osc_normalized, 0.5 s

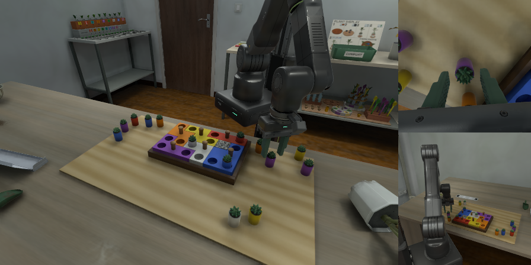R 278 384 64, 0 0 -100, 95 -31 0, 43. Base. Camera 715 707 454, -40 -74 -54, -88 48 0

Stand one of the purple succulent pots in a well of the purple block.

[0.002, 0.006, -0.135, 0.000, 0.000, 0.000, 0.21, 0.000, 0.000, 0.000]
